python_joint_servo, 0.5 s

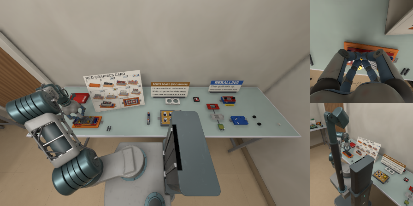R joints -16 68 45 80 0 56 165, 510 -321 62, 1 0 -100, -80 60 0, 9, tips 0 -14 156, 13 0 155, 0 14 156, -15 0 157. Torso joints 581. Base. Head -90 52. Camera -60 88 746, 0 -62 -79, -100 0 0
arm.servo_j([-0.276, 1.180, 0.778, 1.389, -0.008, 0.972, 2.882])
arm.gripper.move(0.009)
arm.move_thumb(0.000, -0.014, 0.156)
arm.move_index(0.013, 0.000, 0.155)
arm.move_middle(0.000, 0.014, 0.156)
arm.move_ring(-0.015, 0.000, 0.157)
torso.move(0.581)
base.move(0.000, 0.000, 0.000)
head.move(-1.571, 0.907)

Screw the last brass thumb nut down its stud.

arm.servo_j([-0.254, 1.159, 0.765, 1.411, -0.010, 0.964, 2.507])
arm.gripper.move(0.012)
arm.move_thumb(0.000, -0.016, 0.156)
arm.move_index(0.015, 0.000, 0.155)
arm.move_middle(0.000, 0.017, 0.155)
arm.move_ring(-0.017, 0.000, 0.157)
